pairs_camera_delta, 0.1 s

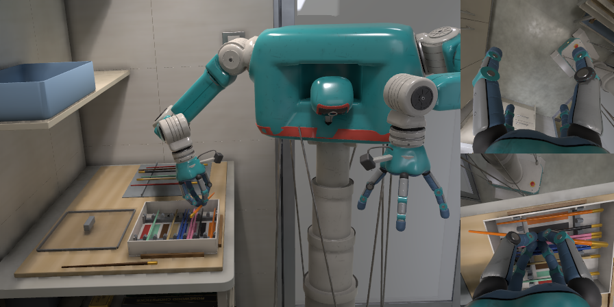R -79 131 1335, 32 92 23, -77 39 -50, 4, tips 0 -8 122, 10 0 122, 0 9 122, -9 0 122. L 320 102 907, 4 95 29, -94 -7 34, 126, tips 0 73 123, 73 0 123, 0 -73 123, -73 0 123. Base. Camera 1387, -4 -96 -29

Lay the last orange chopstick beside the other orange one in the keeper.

R: position x=+13 y=+13 z=-30 rotation rx=-0.9 ry=-6.1 rz=-5.6 grip=-4 thumb thumb_x=+0 thumb_y=+6 thumb_z=-3 index index_x=-10 index_y=+0 index_z=-6 middle middle_x=+0 middle_y=-10 middle_z=-6 ring ring_x=+9 ring_y=+0 ring_z=-5 | L: position x=+0 y=+0 z=+0 | base forward=+0 left=+0 turn_left=+0.0
